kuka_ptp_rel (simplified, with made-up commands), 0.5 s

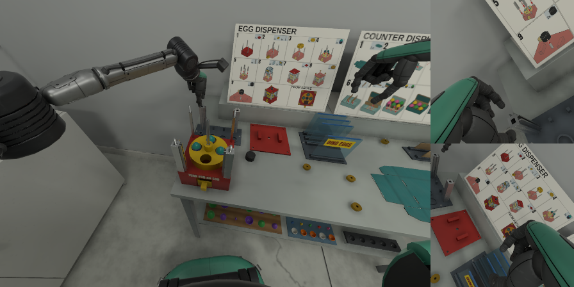R joints 127 94 -99 105 96 -74 -3, 456 -440 1086, 0 1 -100, 97 26 0, 23, tips 15 20 124, 15 74 125, 6 43 74, -10 40 66, -21 39 60. L joints 96 13 -90 64 65 -60 43, 666 -15 957, 0 0 -100, -97 25 0, 24, tips 15 -20 124, 15 -74 125, 7 -43 74, -10 -40 66, -21 -39 59. Torso joints 245. Base. Head -6 41. Camera 136 -9 1295, 66 -8 -75, -11 -99 1

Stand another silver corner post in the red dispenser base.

R: PTP_REL {A1 0.02, A2 0.05, A3 0.02, A4 0.05, A5 -0.01, A6 -0.02, A7 0.01}
R: GRIP(23.2)
L: PTP_REL {A1 -2.56, A2 -0.19, A3 -0.69, A4 -0.36, A5 -1.94, A6 2.26, A7 0.43}
L: GRIP(23.0)
